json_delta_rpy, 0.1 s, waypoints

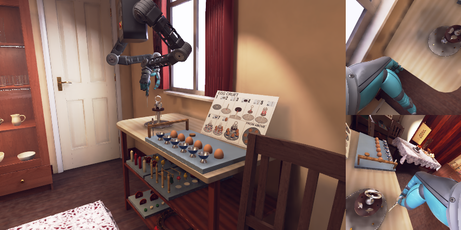R 64 -40 237, 0 0 -100, -42 -91 0, 0, tips 16 38 124, 19 52 126, 6 45 63, -10 43 56. L 143 241 284, -70 11 -71, -71 5 70, 96, tips 15 12 123, 21 -106 124, 4 -106 125, -13 -107 122. Base. Camera -224 -1690 436, 27 94 -21, 96 -28 -1

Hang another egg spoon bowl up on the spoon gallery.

{"right": {"position": {"x": 36.7, "y": -16.3, "z": -2.6}, "rotation": {"roll": 0.2, "pitch": 0.0, "yaw": -0.7}, "thumb": {"thumb_x": 2.6, "thumb_y": 12.3, "thumb_z": -4.6}, "index": {"index_x": 0.7, "index_y": -13.5, "index_z": -5.2}, "middle": {"middle_x": 0.0, "middle_y": 0.0, "middle_z": -0.1}, "ring": {"ring_x": 0.0, "ring_y": 0.0, "ring_z": -0.1}}, "left": {"position": {"x": 0.1, "y": -0.1, "z": 0.3}, "rotation": {"roll": -0.1, "pitch": -0.1, "yaw": 0.1}, "thumb": {"thumb_x": -0.1, "thumb_y": -0.1, "thumb_z": 0.0}, "index": {"index_x": 0.0, "index_y": 0.1, "index_z": 0.0}, "middle": {"middle_x": 0.0, "middle_y": 0.1, "middle_z": 0.0}, "ring": {"ring_x": -0.1, "ring_y": -0.1, "ring_z": 0.0}}}
